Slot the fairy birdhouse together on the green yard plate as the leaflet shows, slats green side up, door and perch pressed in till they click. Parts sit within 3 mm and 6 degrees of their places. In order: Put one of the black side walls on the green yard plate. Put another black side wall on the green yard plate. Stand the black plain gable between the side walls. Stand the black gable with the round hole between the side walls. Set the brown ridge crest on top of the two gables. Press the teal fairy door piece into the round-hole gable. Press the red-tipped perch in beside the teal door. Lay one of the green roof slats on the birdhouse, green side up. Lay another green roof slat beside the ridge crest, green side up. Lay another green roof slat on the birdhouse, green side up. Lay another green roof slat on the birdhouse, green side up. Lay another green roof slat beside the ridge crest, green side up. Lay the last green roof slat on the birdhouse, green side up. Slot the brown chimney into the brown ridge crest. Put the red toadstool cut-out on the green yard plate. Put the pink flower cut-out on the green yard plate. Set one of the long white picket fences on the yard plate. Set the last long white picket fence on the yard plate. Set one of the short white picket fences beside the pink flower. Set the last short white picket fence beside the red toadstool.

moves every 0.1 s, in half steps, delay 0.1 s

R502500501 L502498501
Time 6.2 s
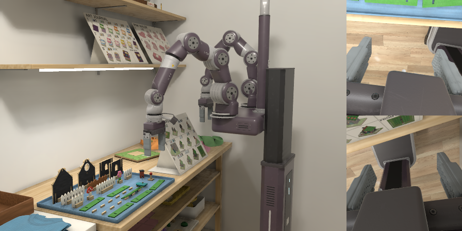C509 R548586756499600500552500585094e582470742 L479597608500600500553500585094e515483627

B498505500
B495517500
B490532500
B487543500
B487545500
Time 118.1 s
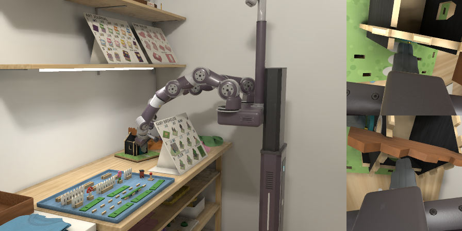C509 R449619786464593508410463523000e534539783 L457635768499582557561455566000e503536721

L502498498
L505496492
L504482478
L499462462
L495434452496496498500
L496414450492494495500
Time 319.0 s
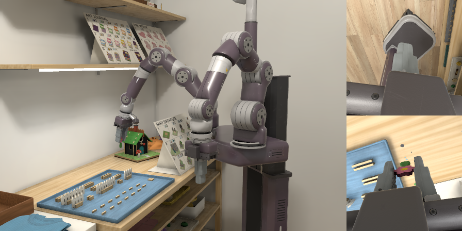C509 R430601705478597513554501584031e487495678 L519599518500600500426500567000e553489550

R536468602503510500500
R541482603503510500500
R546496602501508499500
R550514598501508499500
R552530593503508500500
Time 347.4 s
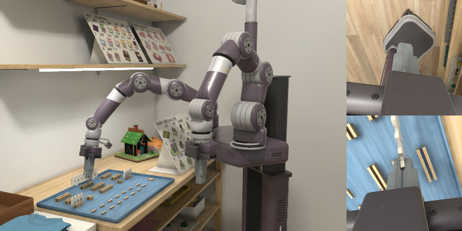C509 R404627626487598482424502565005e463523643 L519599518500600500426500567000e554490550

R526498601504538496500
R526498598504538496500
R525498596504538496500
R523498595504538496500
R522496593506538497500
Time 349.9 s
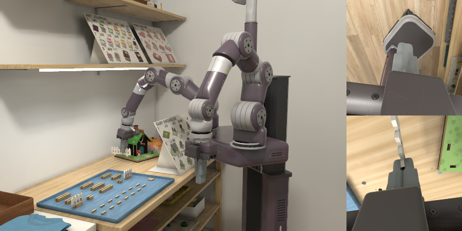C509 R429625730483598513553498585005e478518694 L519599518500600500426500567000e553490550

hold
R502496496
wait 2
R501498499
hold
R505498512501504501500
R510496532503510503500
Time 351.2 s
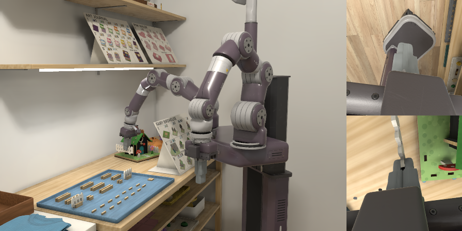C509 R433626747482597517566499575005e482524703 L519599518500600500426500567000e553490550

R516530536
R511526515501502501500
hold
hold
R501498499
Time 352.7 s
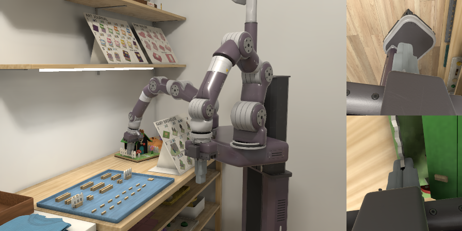C509 R435634753481597518568500573005e482531707 L519599518500600500426500567000e553490550

R501502499
hold
hold
hold
R503500500
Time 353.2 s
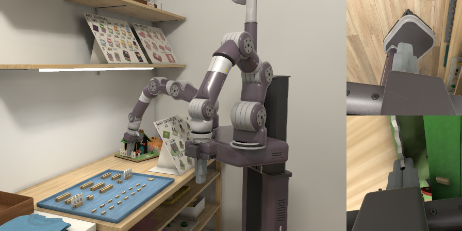C509 R435635753481597518568500573005e482532707 L519599518500600500426500567000e553490550

R503502500
R501502499
R501502499500502500510
R501500499500500500509
hold
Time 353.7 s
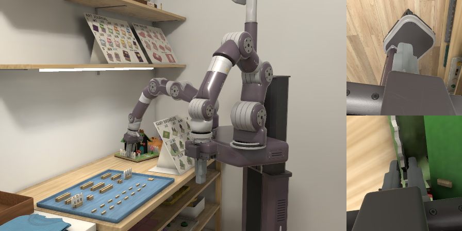C509 R435636753481597518568500573014e482533707 L519599518500600500426500567000e553490550

hold
R503492497
R506468495
R509446489
R507446472500502500500
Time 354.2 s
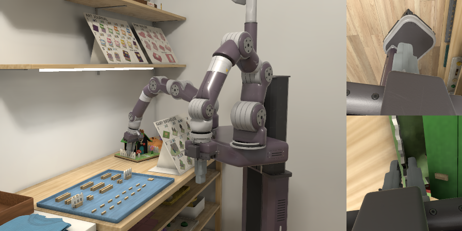C509 R436631752481597518568500573014e483527706 L519599518500600500426500567000e553490550

R500460452499506501500
R491476424496510501500
R485488403492514500500e478460458 Le499500501
R480492388490516501500
R479496384489518502508
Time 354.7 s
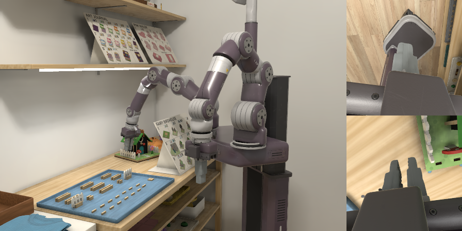C509 R434625736482597516574503567014e481518699 L519599518500600500426500567000e553490550

R479494381487520501500
R481494383487522501500
R481494383487524501500
R481494383486524502500
R481494383484526501500
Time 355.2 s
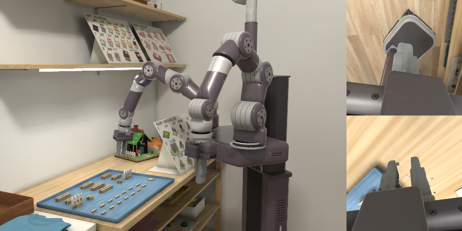C509 R428624706483598510585510551022e476511684 L519599518500600500426500567000e553490550

R479496381483526499500
R481496383483526499500
R479494381484528501500
R479494381486528499500
R479494381485528498500
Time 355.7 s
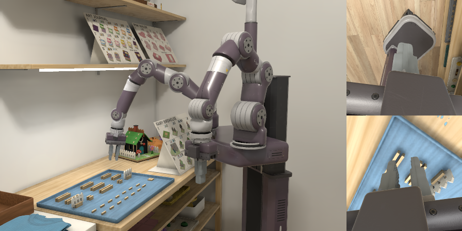C509 R422623676484599501595515527022e471509668 L519599518500600500426500567000e553490550

R479494381483528496500
R479494384485528498500
R478494383485528498500
R479494381485528498500
R479494381483528496500
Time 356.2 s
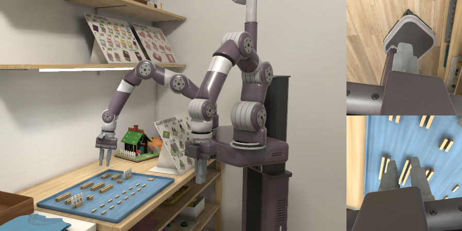C509 R417622645486599493599514501022e469510653 L519599518500600500426500567000e553490550

R479494384485526495500
R478494383486526496500
R479494384486524496500
R479494384488522495500
R478494383488522495500
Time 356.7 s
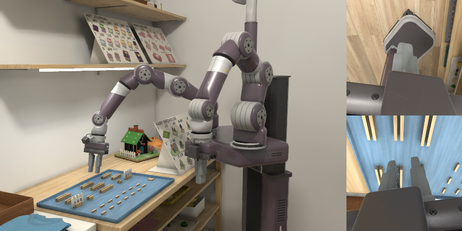C509 R411621615488598484597508477022e467515638 L519599517500600500426500567000e554490550

R478494383489520497500
R479496384489518497500
R480500391490516498500
R481508407492514497500
R487520434
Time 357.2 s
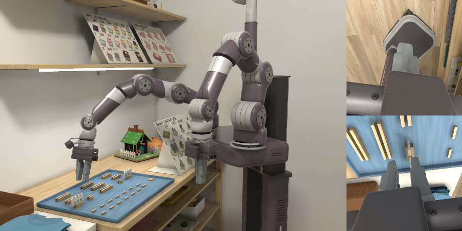C509 R406621586489597479592502460022e466526624 L519599517500600500426500567000e554490550

R492530461
R497522481
R499508496499502501500
hold
R501498501499500501500
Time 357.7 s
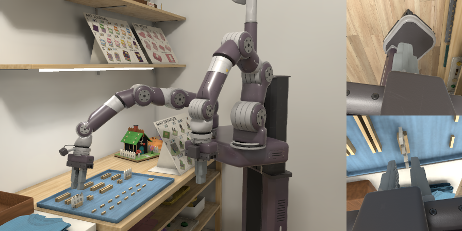C509 R404625579489597478591501458022e465537619 L519599517500600500426500567000e554490550

hold
hold
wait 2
R503498503
R501498504
hold
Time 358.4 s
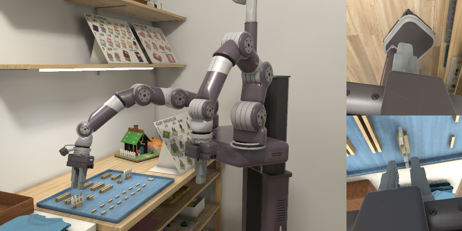C509 R404625579488597477591501458022e465536619 L519599517500600500426500567000e554490550

hold
hold
R503510500499500499500
R504520499
R503522500
R503516500
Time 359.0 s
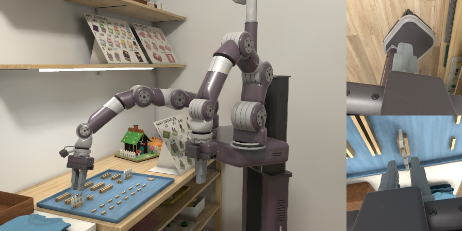C509 R404628579489597477591500458022e465539619 L519599517500600500426500567000e554490550

R501520499
R500526497
R500528497
R497522497
R500516497
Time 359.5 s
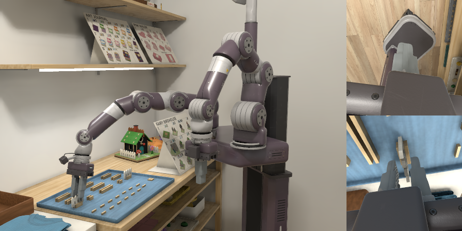C509 R404634578489597477591500458022e464544618 L519599517500600500426500567000e554490550

R501508499
hold
R501498501
R501498501500500500479
hold
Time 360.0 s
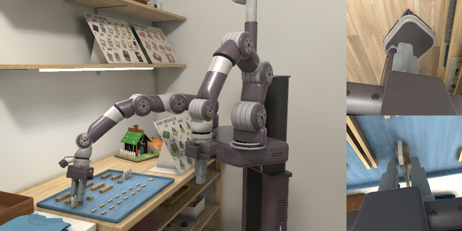C509 R404637578489597477591500458022e464547618 L519599517500600500426500567000e554490550

hold
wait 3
R501490501
R501482501
R501472501
R504466504
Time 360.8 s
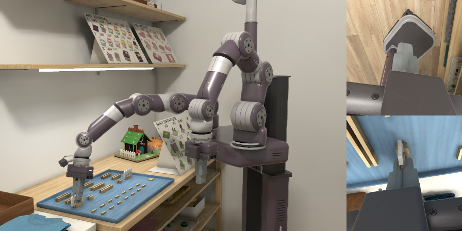C509 R403635578489597477591500458005e464546618 L519599517500600500426500567000e554490550

R512462508
R522464513
R541476522
R555488531
R556496533
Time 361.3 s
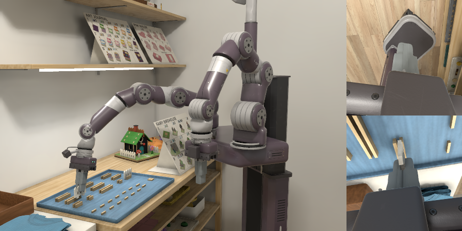C509 R409627581489597476591500458005e467529620 L519599517500600500426500567000e554490550

R545498526
R526500514
R511500506
hold
hold
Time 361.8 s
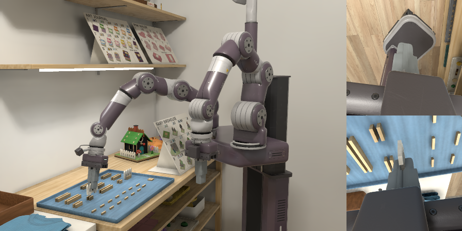C509 R417627585489597477591500458005e469524621 L519599517500600500426500567000e554490550

B499499500
B493494500
B483484501
R503496506499500501500 B472473501
B464465501
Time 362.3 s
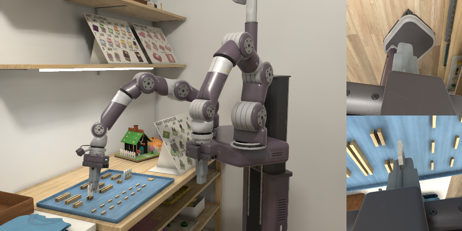C509 R418628588490597477591500458005e471524625 L521600520500600501426500567000e556490554

R504494510 B461463501
B463465501
B471472501
B481482501
hold
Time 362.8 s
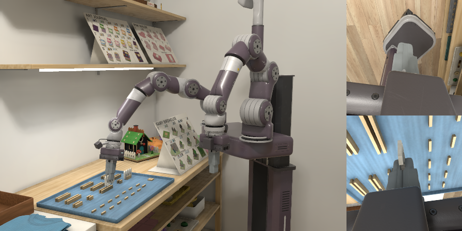C509 R431627611489596476591500458005e482524647 L534599544500600500426500567000e567490576

hold
hold
hold
hold
hold
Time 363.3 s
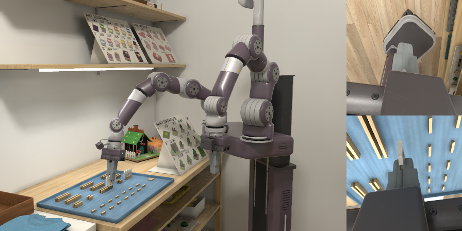C509 R431627612489597477591500458005e483524649 L534600545500600500425500567000e568490578

hold
hold
R497498524
R495496555500502500500
R492494582500504500500
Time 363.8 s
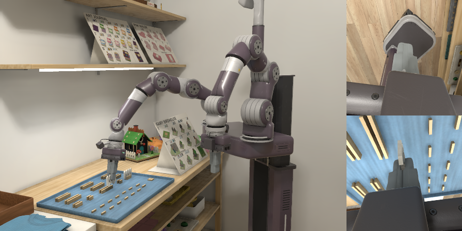C509 R431627614489597477591500459005e483524650 L534599545500600500425500567000e568490578

R493496597500504500500
R497494607500504500500
R502492613501506499500
R508486611501506499500
R515484610501506499500
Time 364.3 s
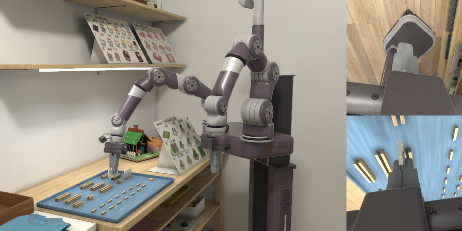C509 R429626642488596477589500454005e481517667 L534599545500600500425500567000e568490578

R520482610501506499500
R523484610501506499500
R525482609503506500500
R525480609501508499500
R526480608501508499500
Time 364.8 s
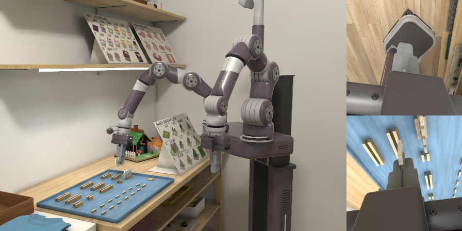C509 R434622668487597478587500450005e484511681 L534599545500600500425500567000e568490578

R528480606501508499500
R531480607501508499500
R532480608501506499500
R532480608501506501500
R532482608501508501500
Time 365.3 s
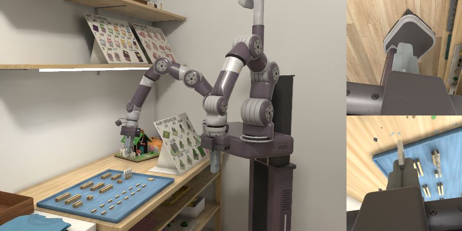C509 R440617696486597479583500444005e490506697 L534599546500600500425500567000e568490578

R533484607501508499500
R535484605501508499500
R538488606501508499500
R538492606501506499500
R541496603501506499500
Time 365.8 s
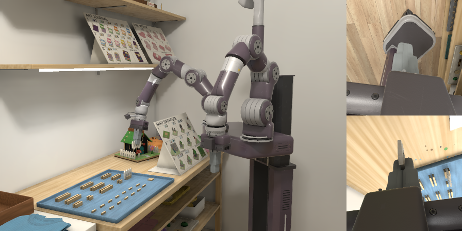C509 R449613724484597480579500439005e497504713 L534599546500600500425500567000e568490578

R544502603503506500500
R547510600501506501500
R552518598500506500500
R555528593501506499500
R557538586503506500500
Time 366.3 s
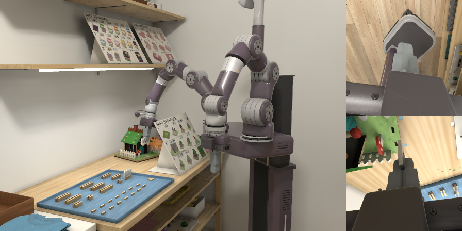C509 R460615750483596480576500435005e505509728 L534599546500600500425500567000e568490578

R554546575
R545548562501504499500
R529548541501502499500
R514544522
R505528509
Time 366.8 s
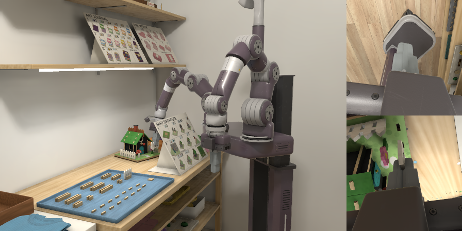C509 R472627768482597481573500432005e510520740 L534599546500600500425500567000e568490578

hold
hold
hold
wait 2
R502498496
hold
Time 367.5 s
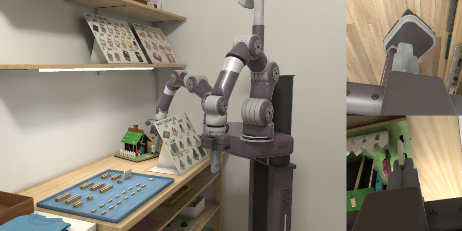C509 R473630770482597482573500432005e510523741 L534599546500600500425500567000e568490578

hold
hold
R503508500
R506518500
R504518499
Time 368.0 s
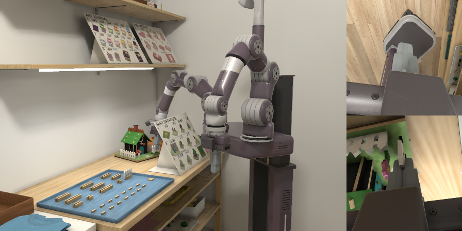C509 R473632769482597481573500432005e510524742 L534599546500600500425500567000e568490578

R501510499
R500504500
R501504499
R501504499
R501504499
